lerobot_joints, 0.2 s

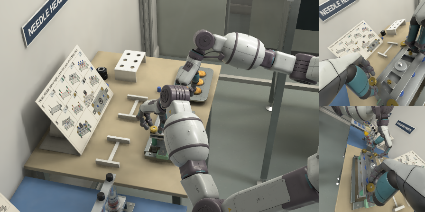R joints 49 41 -28 89 79 -82 -48, 707 -274 139, 3 -1 -100, 33 95 0, 37, tips 21 29 153, 34 86 154, 9 87 155. L joints 54 14 -46 95 20 -86 38, 747 -43 137, 0 -1 -100, -99 17 0, 36, tips 22 -30 153, 33 -86 155, 9 -87 155. Torso joints 554. Base. Camera 117 1130 1349, 35 -68 -64, -90 -44 -3
{"right_j1.pos": 49.1, "right_j2.pos": 41.3, "right_j3.pos": -28.1, "right_j4.pos": 88.9, "right_j5.pos": 78.6, "right_j6.pos": -81.7, "right_j7.pos": -48.2, "right_grip.pos": 31, "right_thumb_x.pos": 21.1, "right_thumb_y.pos": 29.3, "right_thumb_z.pos": 152.9, "right_index_x.pos": 33.6, "right_index_y.pos": 86.5, "right_index_z.pos": 154.2, "right_middle_x.pos": 9.1, "right_middle_y.pos": 86.9, "right_middle_z.pos": 154.7, "left_j1.pos": 54.3, "left_j2.pos": 14.5, "left_j3.pos": -45.6, "left_j4.pos": 95.1, "left_j5.pos": 19.8, "left_j6.pos": -85.6, "left_j7.pos": 37.6, "left_grip.pos": 30, "left_thumb_x.pos": 21.7, "left_thumb_y.pos": -30.1, "left_thumb_z.pos": 153.5, "left_index_x.pos": 33.4, "left_index_y.pos": -86.0, "left_index_z.pos": 155.1, "left_middle_x.pos": 8.9, "left_middle_y.pos": -86.8, "left_middle_z.pos": 154.5, "t1.pos": 554.4, "forward.pos": 0.0, "left.pos": 0.0, "turn_left.pos": 0.0}

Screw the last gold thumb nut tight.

{"right_j1.pos": 50.3, "right_j2.pos": 40.6, "right_j3.pos": -28.7, "right_j4.pos": 86.7, "right_j5.pos": 80.9, "right_j6.pos": -84.0, "right_j7.pos": -53.2, "right_grip.pos": 18, "right_thumb_x.pos": 21.1, "right_thumb_y.pos": 38.4, "right_thumb_z.pos": 153.5, "right_index_x.pos": 33.6, "right_index_y.pos": 77.8, "right_index_z.pos": 154.8, "right_middle_x.pos": 9.1, "right_middle_y.pos": 77.6, "right_middle_z.pos": 154.7, "left_j1.pos": 54.0, "left_j2.pos": 13.4, "left_j3.pos": -45.9, "left_j4.pos": 95.0, "left_j5.pos": 16.0, "left_j6.pos": -88.2, "left_j7.pos": 41.7, "left_grip.pos": 16, "left_thumb_x.pos": 21.7, "left_thumb_y.pos": -40.2, "left_thumb_z.pos": 153.5, "left_index_x.pos": 33.4, "left_index_y.pos": -75.8, "left_index_z.pos": 155.1, "left_middle_x.pos": 8.9, "left_middle_y.pos": -77.5, "left_middle_z.pos": 154.5, "t1.pos": 554.5, "forward.pos": 0.1, "left.pos": -0.1, "turn_left.pos": 0.0}
